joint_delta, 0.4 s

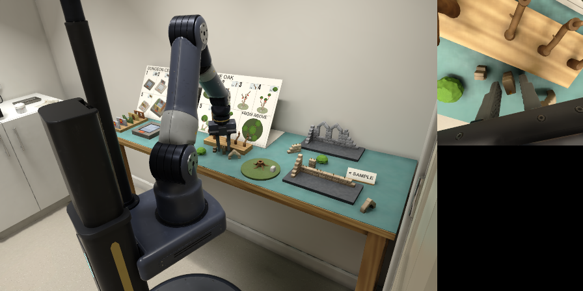R joints -32 35 99 0 45 -22, 403 215 29, 0 0 -100, 81 -58 0, 30. Torso joints 461. Base. Camera -256 -647 598, 53 72 -46, 78 -62 -7

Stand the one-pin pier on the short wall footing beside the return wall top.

R500501499500500500470 B500500500
